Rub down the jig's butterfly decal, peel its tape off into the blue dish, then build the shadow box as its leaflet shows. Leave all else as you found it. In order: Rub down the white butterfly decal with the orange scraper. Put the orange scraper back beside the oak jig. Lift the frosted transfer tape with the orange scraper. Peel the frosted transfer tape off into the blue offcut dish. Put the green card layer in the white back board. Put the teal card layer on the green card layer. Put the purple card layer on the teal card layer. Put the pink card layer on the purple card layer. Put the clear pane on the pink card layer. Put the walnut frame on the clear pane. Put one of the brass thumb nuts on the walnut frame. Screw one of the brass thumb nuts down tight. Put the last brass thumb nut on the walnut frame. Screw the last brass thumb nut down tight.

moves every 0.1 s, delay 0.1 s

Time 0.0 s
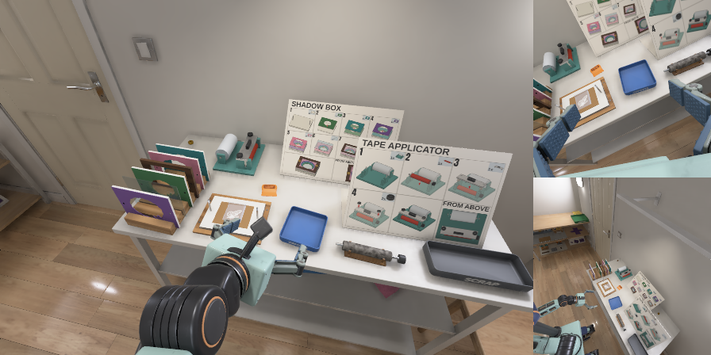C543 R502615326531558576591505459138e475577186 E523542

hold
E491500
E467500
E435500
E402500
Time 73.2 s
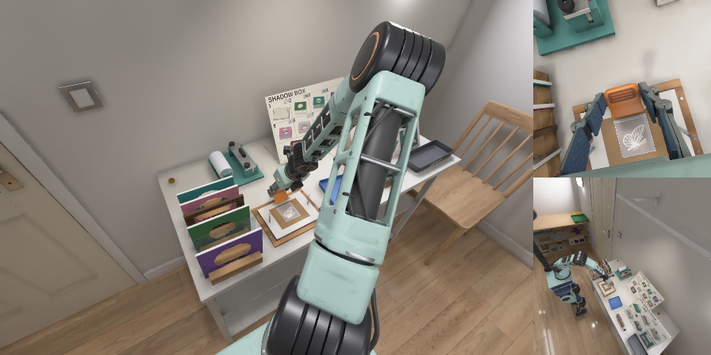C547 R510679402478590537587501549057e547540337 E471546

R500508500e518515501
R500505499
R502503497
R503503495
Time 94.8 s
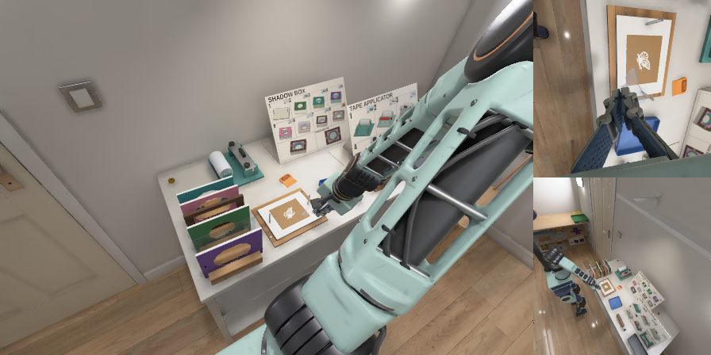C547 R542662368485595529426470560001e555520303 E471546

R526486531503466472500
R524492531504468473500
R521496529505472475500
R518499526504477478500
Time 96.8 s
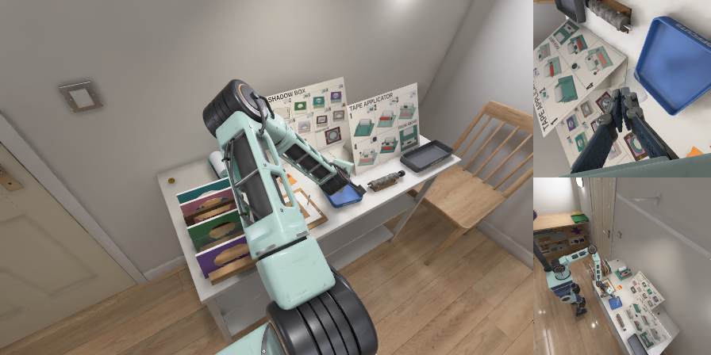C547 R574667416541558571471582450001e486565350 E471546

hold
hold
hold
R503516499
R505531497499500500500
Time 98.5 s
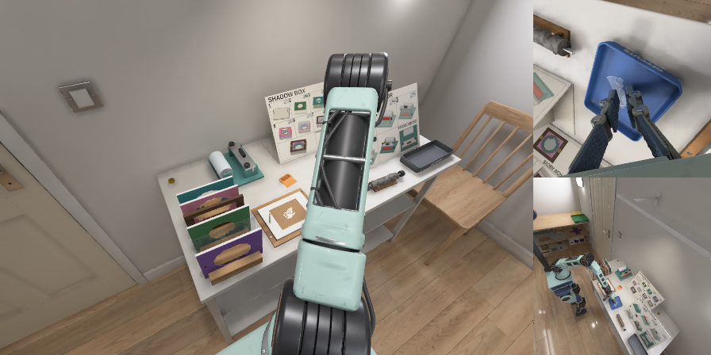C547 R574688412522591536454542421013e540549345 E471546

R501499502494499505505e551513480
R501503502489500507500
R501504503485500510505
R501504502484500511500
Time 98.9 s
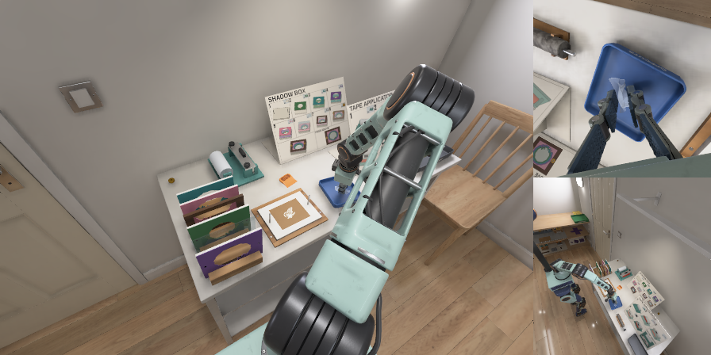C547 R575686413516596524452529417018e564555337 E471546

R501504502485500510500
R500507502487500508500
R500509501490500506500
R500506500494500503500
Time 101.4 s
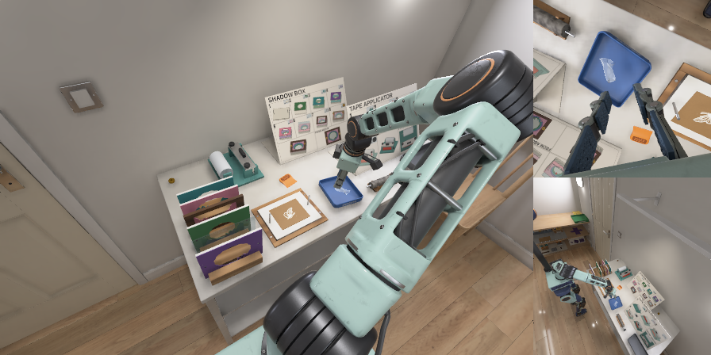C547 R564666404502597526467525409034e571541320 E471546

R454498470518474505480
R453505473518472505500
R452513477519470505500
R450521479519471504500e502516521
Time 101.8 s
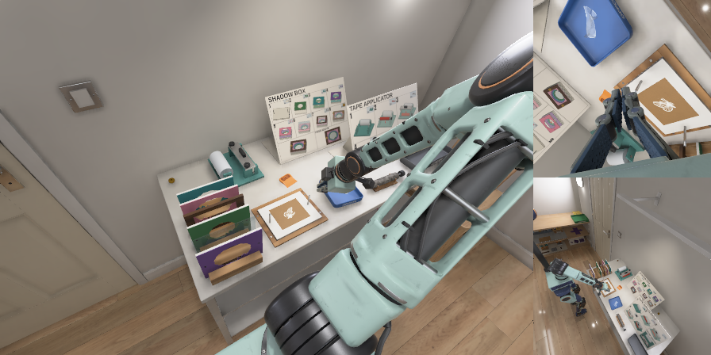C547 R544665391482586548499548412000e569533310 E471546

R452526480519476502500e503527532
R457529479519484497500
R465528479518491493500
R481518486511497494500
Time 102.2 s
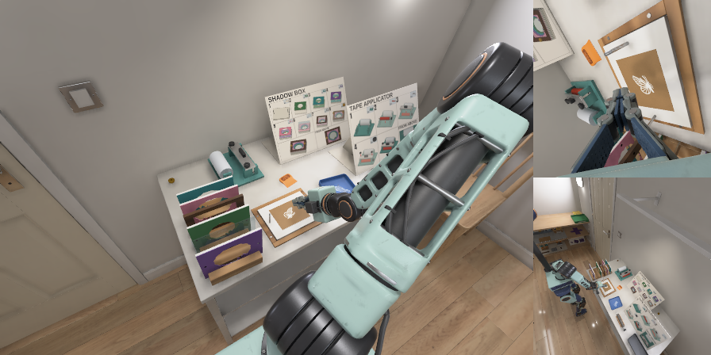C547 R523675382460569560526571435000e569542322 E471546

hold
hold
hold
hold
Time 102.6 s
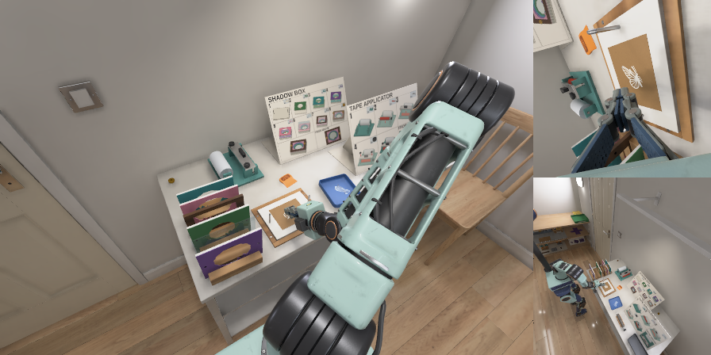C547 R519680378462565566531576443000e567549330 E471546

hold
R500499500
hold
hold
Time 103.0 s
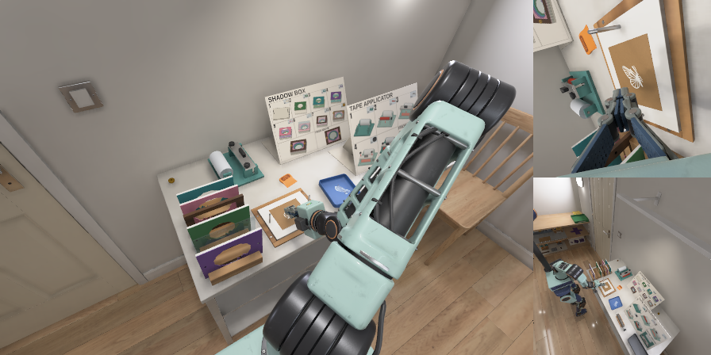C547 R519679378462565565531576442000e567549330 E471546

hold
R499511503
R498522505501499499500
R498522504
R499514501500500500500
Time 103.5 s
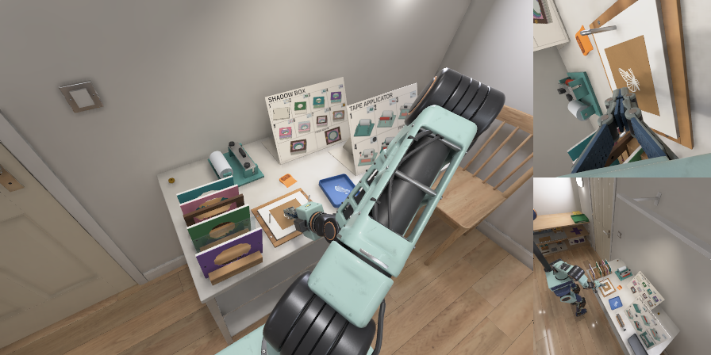C547 R518684380461565565532576443000e568554333 E471546

R499506500
R500502500
hold
hold
R497502505
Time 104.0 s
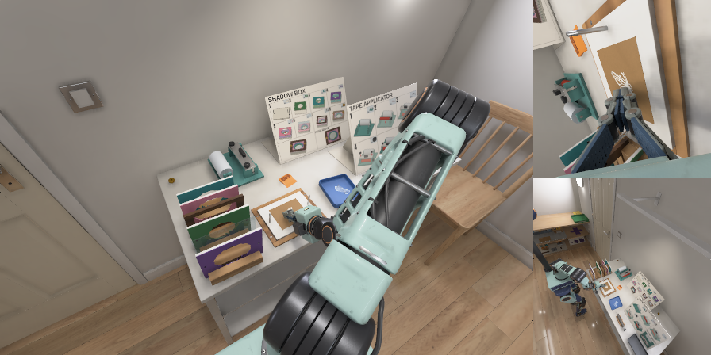C547 R518687380461565566532576444000e568557335 E471546

R494502510
R492502513e496502505
R492502514
R493502513
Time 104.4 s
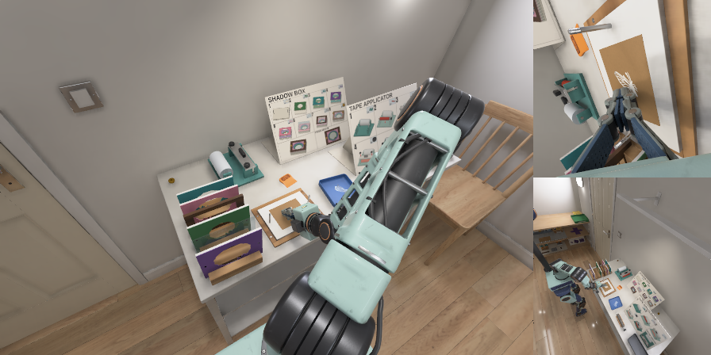C547 R516687383462565566532576443000e567558336 E471546

R494501512
R501497505
R510494497
R516495490
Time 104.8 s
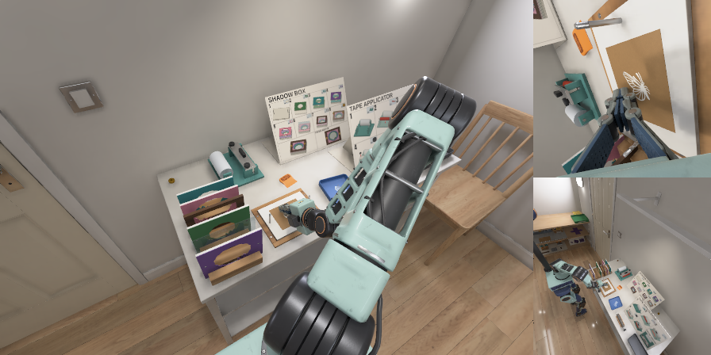C547 R515687387461565565532576443000e565557337 E471546

R516501489
R508505496
R500506504
R495504509
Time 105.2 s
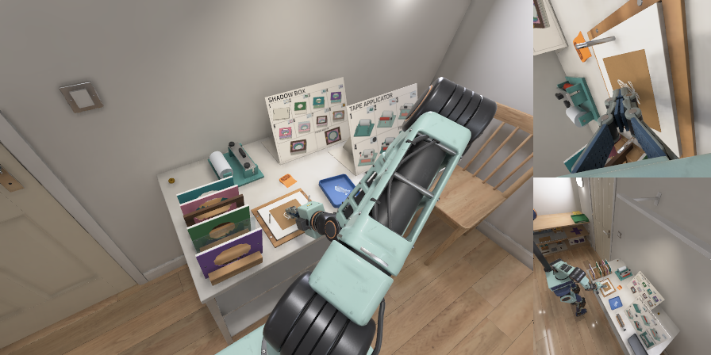C547 R520687384461565565531576443000e569557334 E471546

R494502511
R492502513e495503505
R494501511e497502503
R502497504
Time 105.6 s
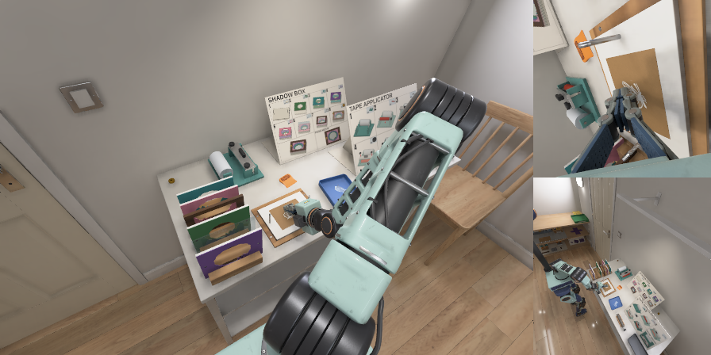C547 R518687388461565566532576443000e567557336 E471546

R510494497
R515496491
R515501489
R508505496
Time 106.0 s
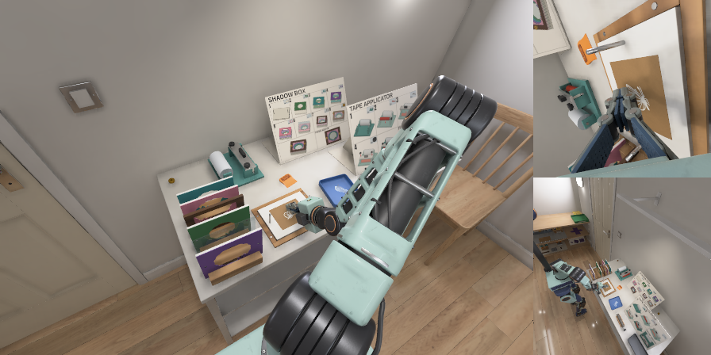C547 R522686387462565565532576443000e569555333 E471546

R501506504
R495504509
R494502510
R492502513
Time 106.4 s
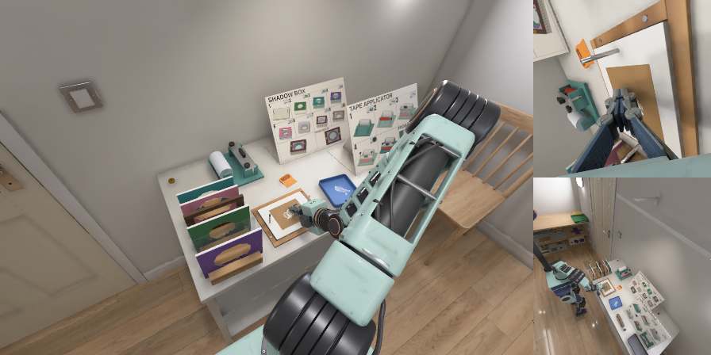C547 R523687387461565566532576443000e570557333 E471546

R493502512
R495502508
hold
hold
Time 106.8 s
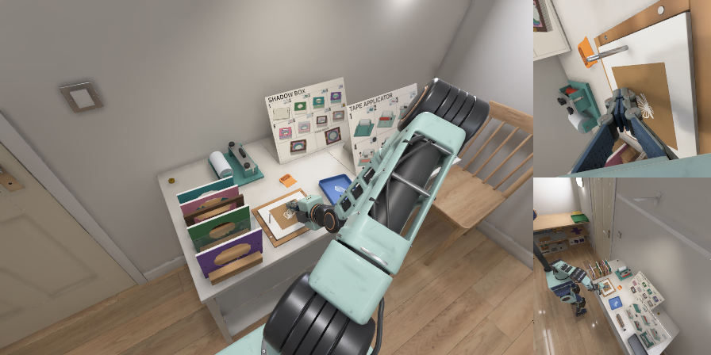C547 R521687391462565566532576443000e568557335 E471546

hold
R499487502e500488492
R498471502502498500510e498475485
R495459499508489497508e500470479
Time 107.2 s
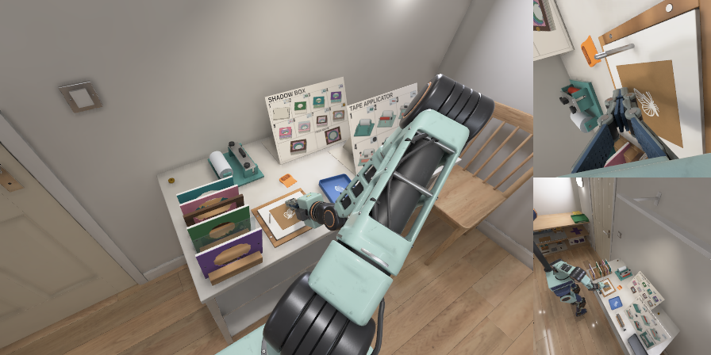C547 R521683391461565566532576444000e568555334 E471546

R491457497515480494509e504476478
R487464494520473492500e507488483
R484474492522468491508e509498490
R484480490523466490500
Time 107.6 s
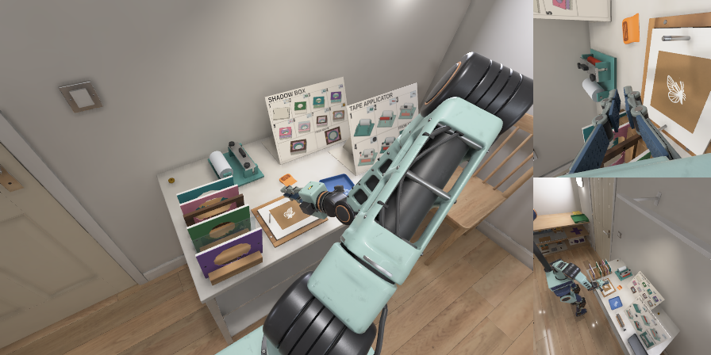C547 R516667390446554564553581477012e568545326 E471546

R485484489523467491505
R485486489522467492500
R485487489522466492504
R486488489522466492500
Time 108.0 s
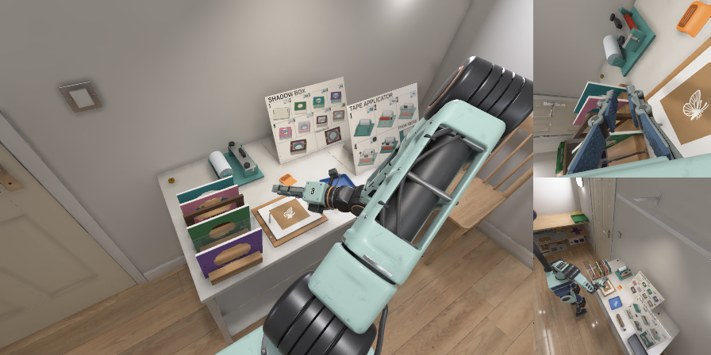C547 R510659385423543547561571534021e570546325 E471546

R487489489522467493504
R488490489521467494500
R488490490520466494500
R488491491520466494500
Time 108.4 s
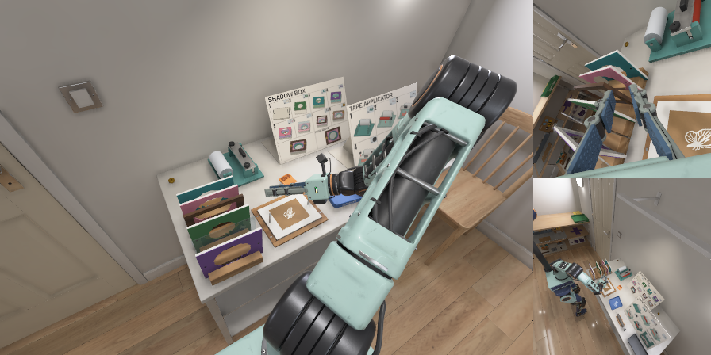C547 R504654381410541518537546581027e566547329 E471546

R489491491520466494500
R489492491519466494500
R488493492518466495500
R485497491518465496500e479500513
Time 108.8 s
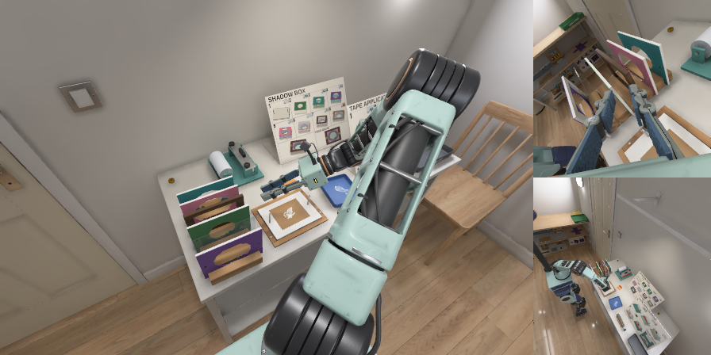C547 R499651377414549484492517598027e558546335 E471546

R483500491516467496500e479500512
R489501494510480497500
hold
hold
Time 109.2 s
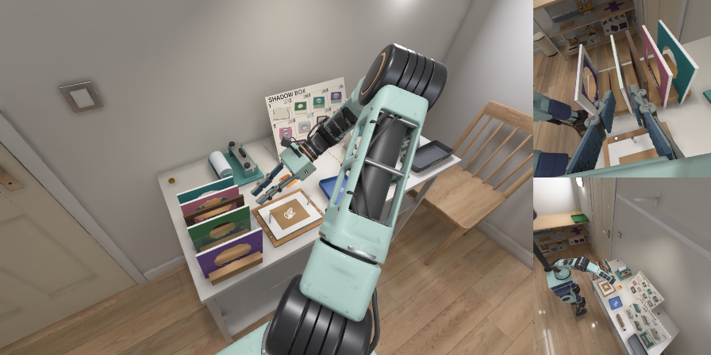C547 R494651374427558464455499589027e550546339 E471546

hold
R490509496
R481518491499500500500
R477521489
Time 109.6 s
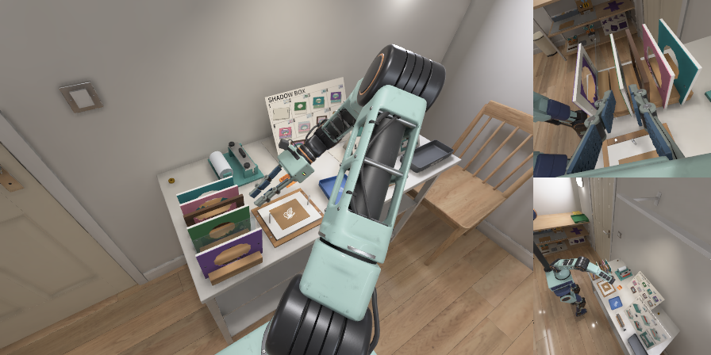C547 R492653373427557464455500590027e549547340 E471546

R479519490
R488511494500500499500
hold
hold
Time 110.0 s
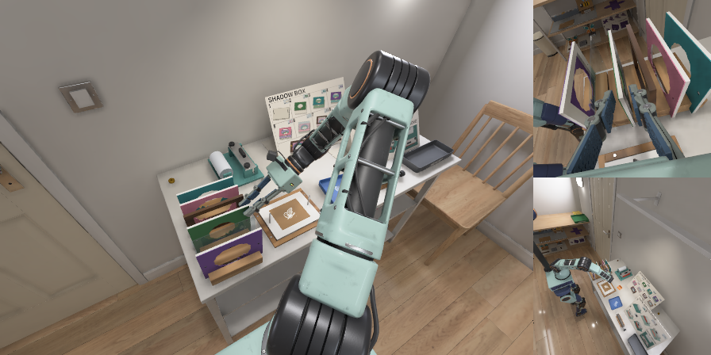C547 R485660369427558463455501589027e547550343 E471546

R501500500500500500473
hold
hold
hold
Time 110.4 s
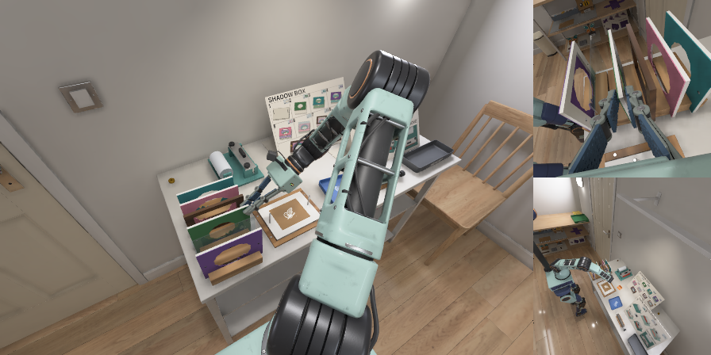C547 R485660369427558463455501589009e547550343 E471546

hold
hold
hold
hold
R500485500
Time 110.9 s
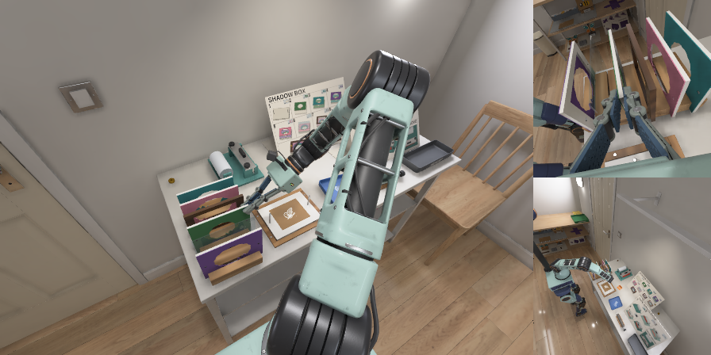C547 R485660369427558463455501589007e547550343 E471546

R500469500
R503456501500501501500
R507448504498503503500
R513444506496505504500
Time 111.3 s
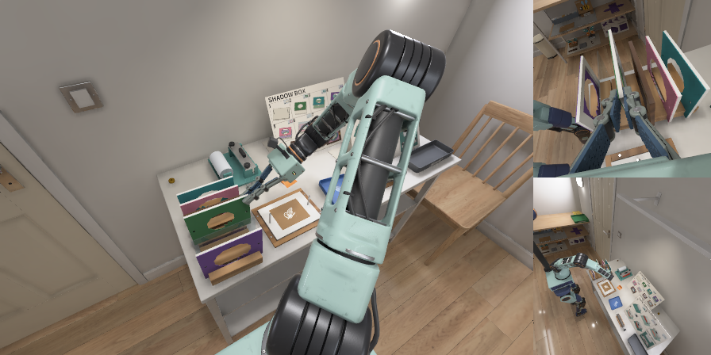C547 R486645369426557464457500590007e546541338 E471546

R519444506493508505500
R530450504487511507500
R540460503480514508500e523503489
R545484499473517510500
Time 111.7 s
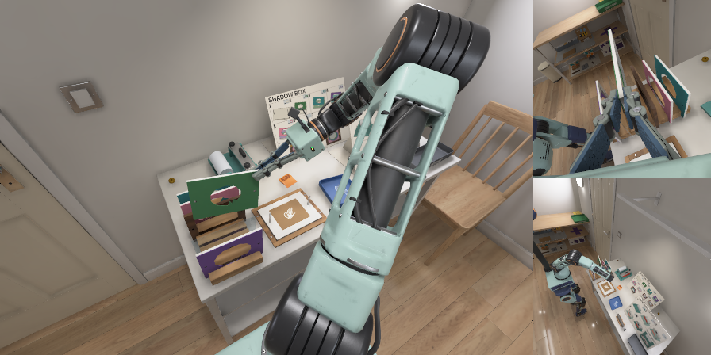C547 R496622372418547468470511595007e548532328 E471546

R548508494467519511500
R546523493464522512500
R544530493465523512500
R543534493466524511500
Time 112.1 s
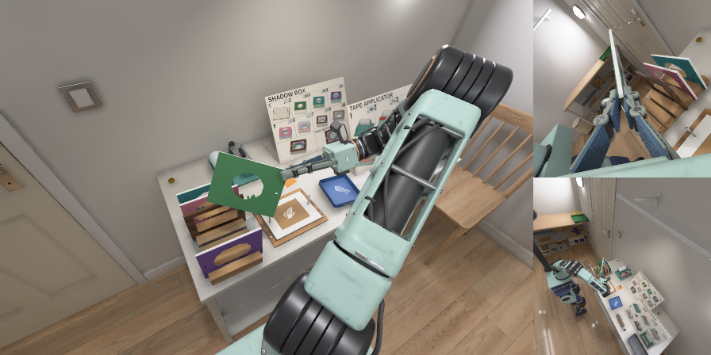C547 R516626370404519480493554584007e562544329 E471546

R542537494467524509500
R540540494467523509500
R539543494468522510500
R537547494469520509500
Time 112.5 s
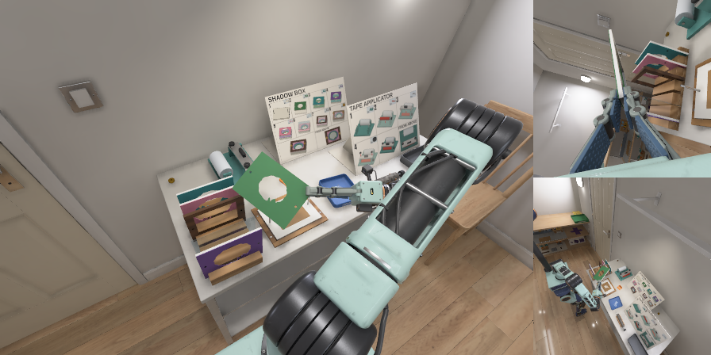C547 R534642368401501511506588547007e578562328 E471546

R534550494471519508500
R528553494475517507500
R521552495480514505500
R511531498489508502500
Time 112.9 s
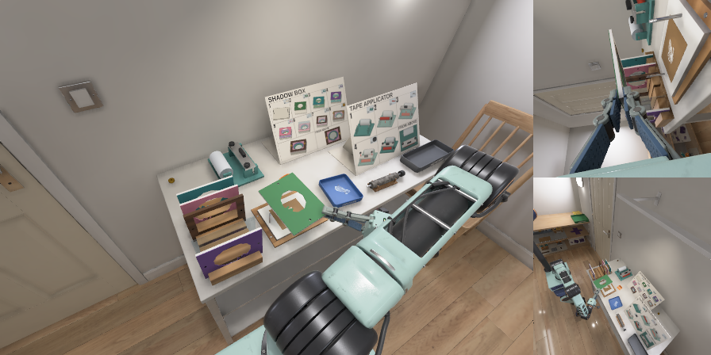C547 R548665365407498538501600506007e588581324 E471546

R503510499
hold
hold
R500517501
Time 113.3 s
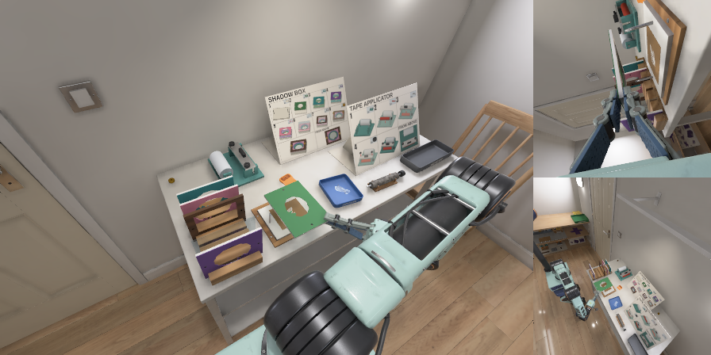C547 R550670365409501542500600499007e590586323 E471546

R499535501500500501500
R498542501500500502500
R498539501
R499532500
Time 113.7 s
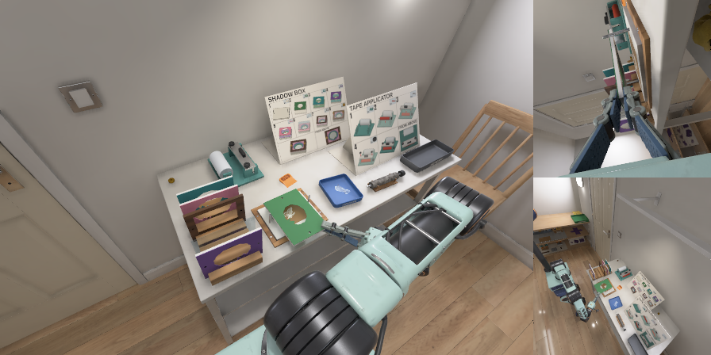C547 R550684365409499541498600500007e590599323 E471546

R500522500500501500510
R500512500500500500508
hold
hold
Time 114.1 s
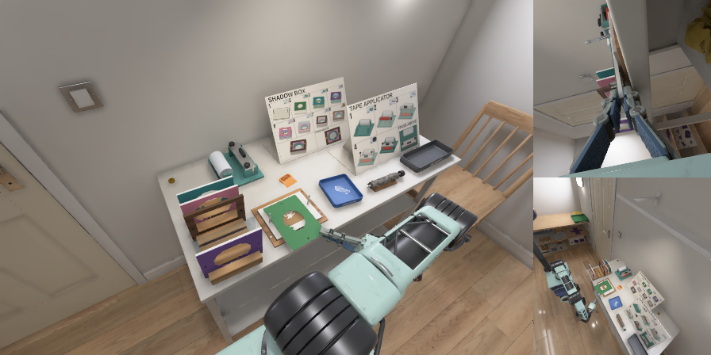C547 R550691366409497542497600501007e590610323 E471546

hold
hold
hold
hold
R513502494499500499500
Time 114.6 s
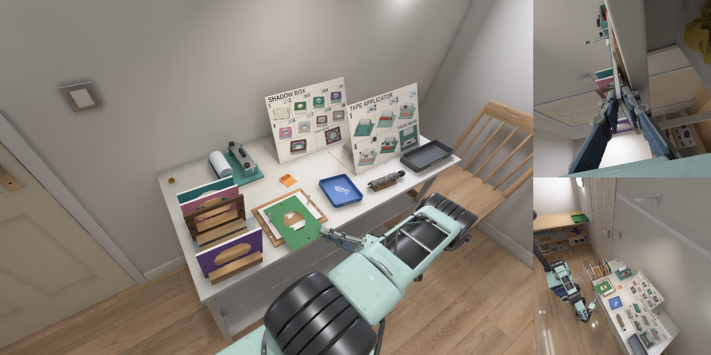C547 R550692365409498542498600500014e590610323 E471546

R526499487499499497509
R527482486497495489500e507464498
R520464490495490480517
R505457497495485475500
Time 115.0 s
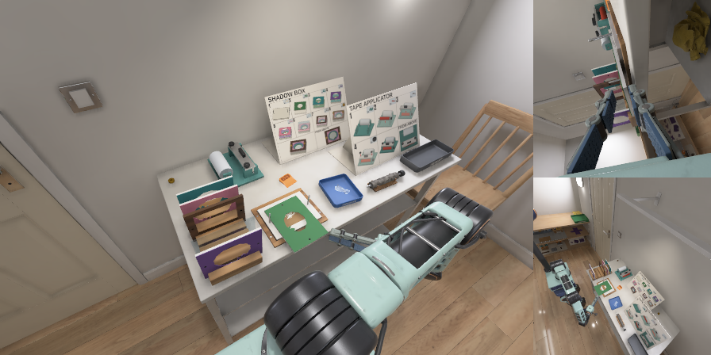C547 R559687361408510537509600497027e591604321 E471546

R492457503495482472513
R484462508495481471500
R480464512497480471512
R478473515498480470500
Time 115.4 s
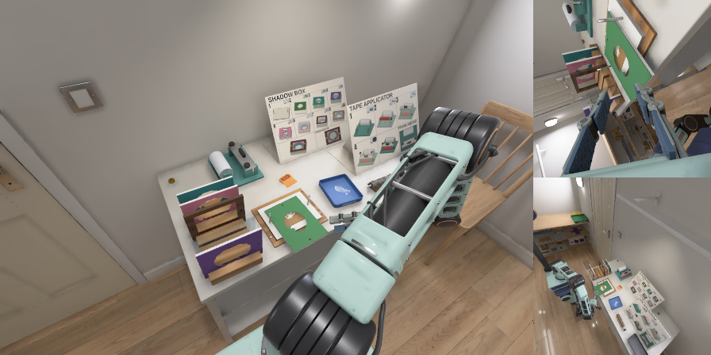C547 R556670362414550512551586499046e577566332 E471546

R479482517499482470511
R479491520501483470500
R478500522503483469500
R479510523505484469500
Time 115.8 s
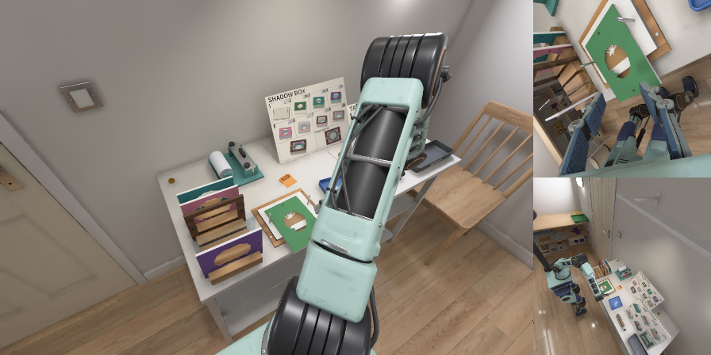C547 R547664370445584493582555517061e547540336 E471546

R481516524507483469500
R482522524509482469500
R484525522510483472500
R489517514507489483500
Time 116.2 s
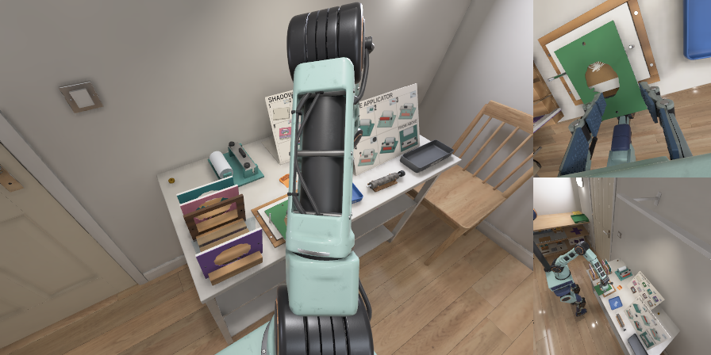C547 R539671380490599496589511544061e520533336 E471546

R497505504503496494500
hold
hold
hold
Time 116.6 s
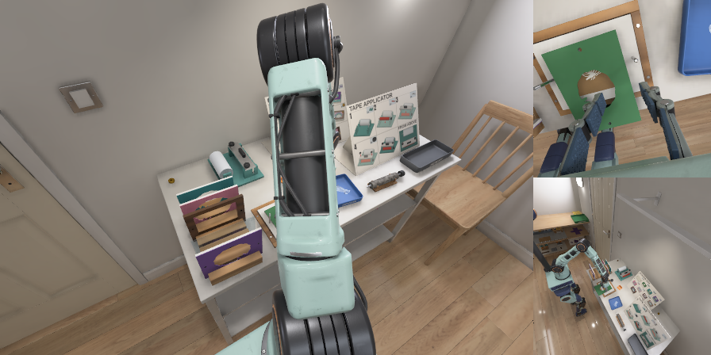C547 R537674382500600500587500550061e510534337 E471546

R500501500
hold
R500502499
hold
hold
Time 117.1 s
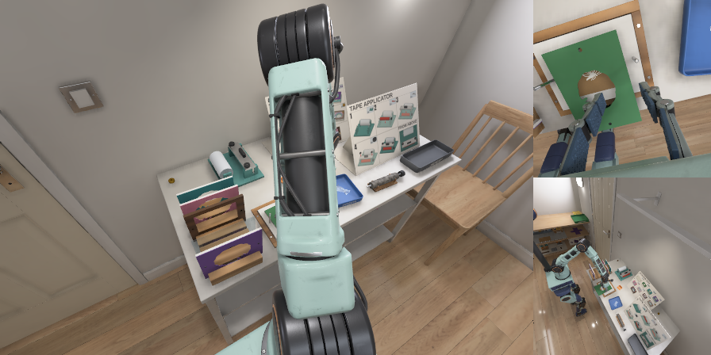C547 R537674382500600500587500550061e511534337 E471546

hold
R499514503500499500492
R498528505500498500500e496522518
R499529504500498501500e493522517
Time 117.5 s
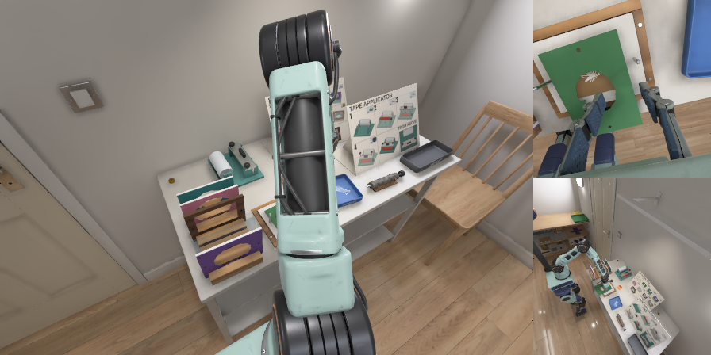C547 R537679382500600500586500550057e511536339 E471546

R500520502
R501510500
hold
hold
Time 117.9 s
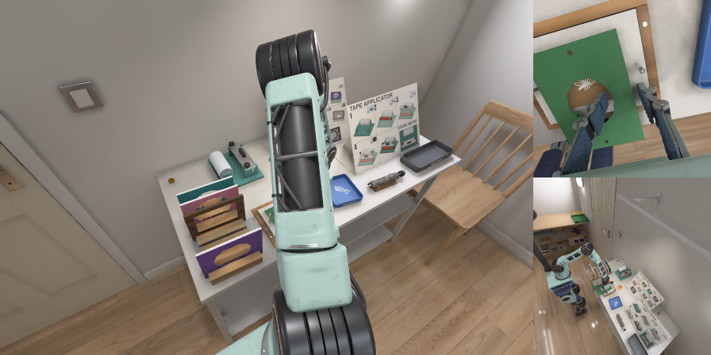C547 R537686383499600500586501552053e510543344 E471546

R500500500500500499468
hold
R499500500500500500500
R500500500
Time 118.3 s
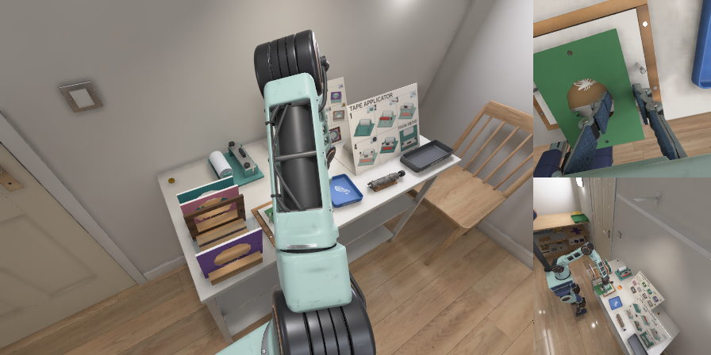C547 R537686383500600500586500552036e509543344 E471546

hold
hold
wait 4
R500499500
hold
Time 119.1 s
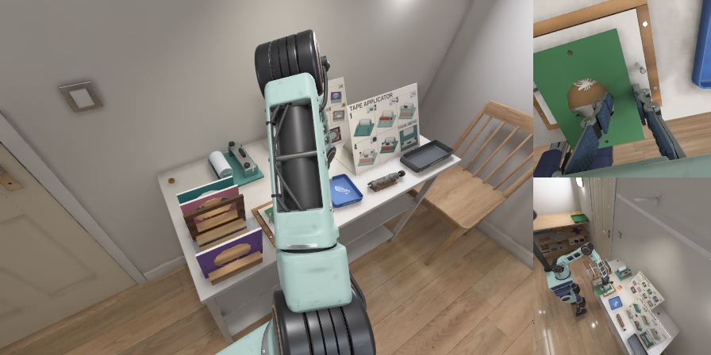C547 R537686383500600500586500552035e509543344 E471546

hold
hold
R500485500
R500471500
R499465500
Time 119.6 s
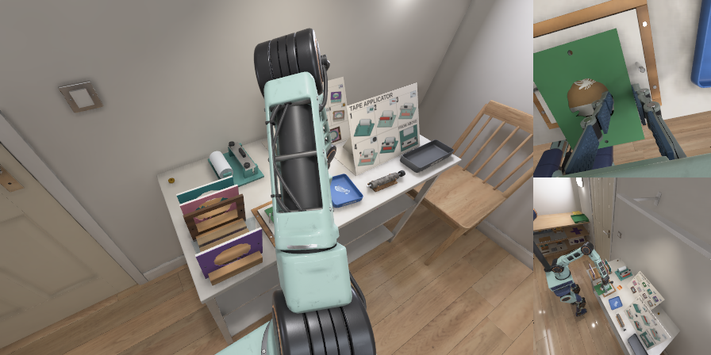C547 R537684383500600500586500552035e509541342 E471546

R499469501499498500500
R497479508499488500500e491493492
R495490513500478500500e488503501
R493497516500472500500e490507504
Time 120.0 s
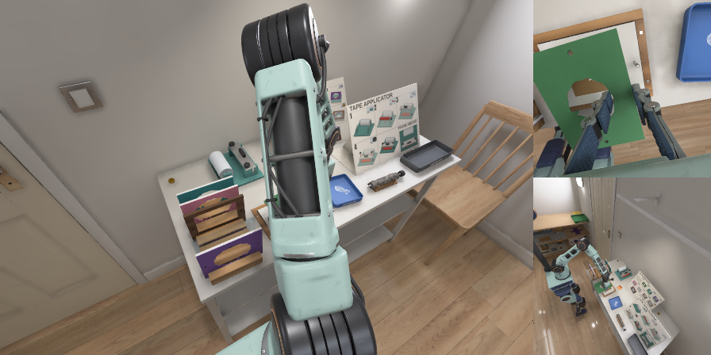C547 R536670385499600500581500558035e505534337 E471546

R491499517500469500500e493507505
R489499515500468500500e493507504
R488499514500468500500e490507504
R488499511500469500500e493505503
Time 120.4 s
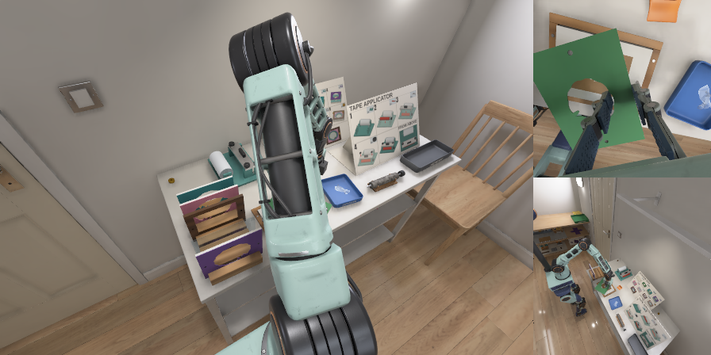C547 R532669391500600500547500588035e501537338 E471546

R488499511501468500500e493504502
R488499509501468500500e494503501
R488499506500469500500e493503500
R488500504500469500500e496502500
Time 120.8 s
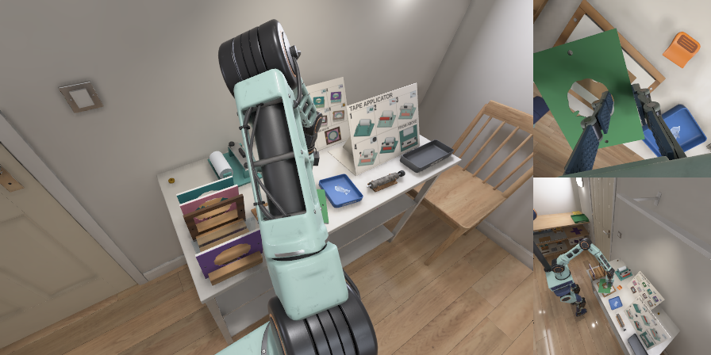C547 R527669396500600500500500600035e498539339 E471546

R488500504500470500500
R493499503500482500500
R498499501500494501500
hold
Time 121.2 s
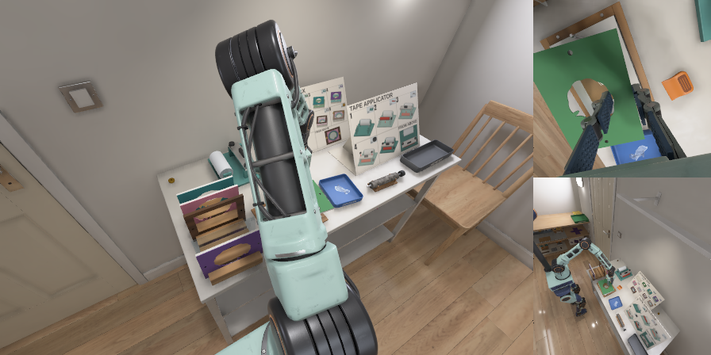C547 R522669398501600500461500592035e497539339 E471546

hold
R491502499500497499500
R483505499500494499500
R480506500500493499500
